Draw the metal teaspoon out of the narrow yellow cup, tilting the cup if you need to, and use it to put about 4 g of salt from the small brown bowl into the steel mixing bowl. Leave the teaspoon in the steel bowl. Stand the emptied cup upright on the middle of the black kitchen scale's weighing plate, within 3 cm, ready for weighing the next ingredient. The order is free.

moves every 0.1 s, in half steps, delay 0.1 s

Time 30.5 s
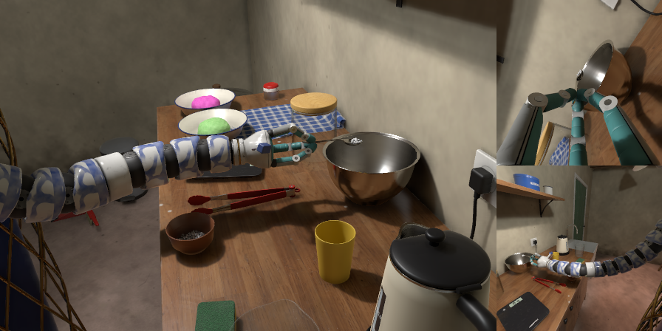C527 R529608482599507510493600504000t500487645i505500647m495500647e402603440

R519496503497500535500e530460521
R521496504497498539500e539454523
R522498506496498544500e548444526
R523500506496498545500e556438526
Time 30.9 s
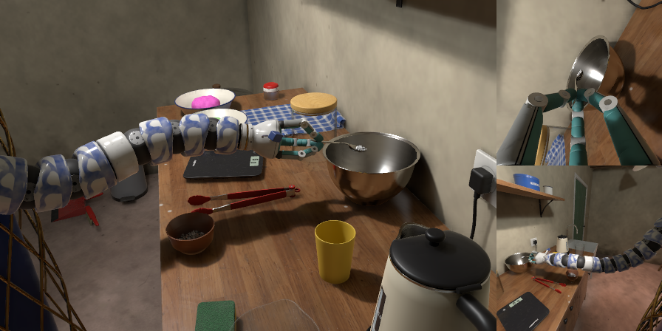C527 R532608482595528510472596502000t500487645i505500647m495500647e409595443

R522500508496500545500e562430529
R522502506496500544500e564430528
R521508504496500544500e568428534
R523512502496500545500e573422533
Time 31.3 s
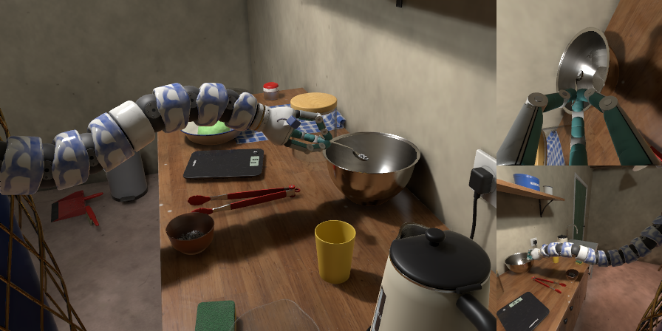C527 R537606483585552509448586500000t500487645i505500647m495500647e421582447

R523512502496500545500
R527500505496498542500
R527504501495500540500
R525504503497500535500
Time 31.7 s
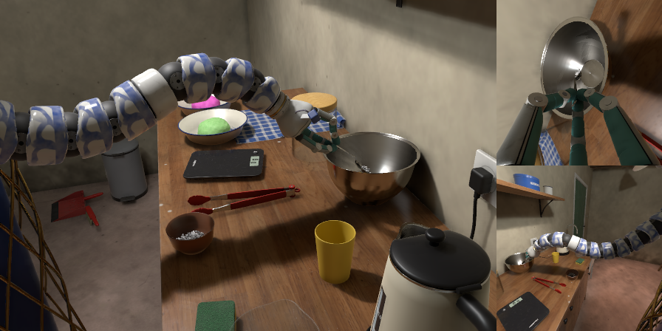C527 R541609484569572508428570497000t500487645i505500647m495500647e434567452

R521508504498500533500
R519510503499500527500
R518508501498500523500
R515512501499500518500
